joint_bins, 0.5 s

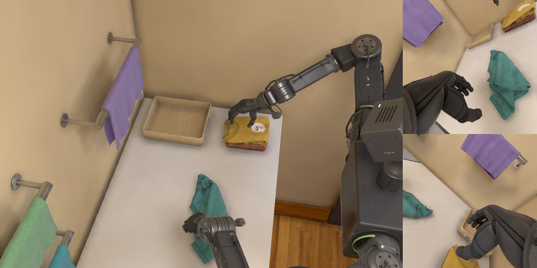R joints 8 111 -23 127 57 -26 58, 460 -362 989, 20 6 -98, 98 8 20, 51, tips 13 8 104, 17 71 106, 3 71 105, -10 71 102, -23 73 92. L joints 99 47 -101 111 79 -49 25, 515 91 972, 0 0 -100, -71 71 0, 38, tips 13 -14 104, 18 -65 105, 3 -65 105, -11 -65 102, -24 -67 92. Torso joints 695. Base. Camera 395 707 2121, 13 -65 -75, -98 -19 0

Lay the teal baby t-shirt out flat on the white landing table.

227 15 57 106 112 31 112 162 128 128 128 128 128 128 128 128 128 128 128 128 128 128 128 128 128 128 128 128 128 128 120 128 128 128 128 128 128 128 128 128 128 128 128 128 128 128 128 128 128 128
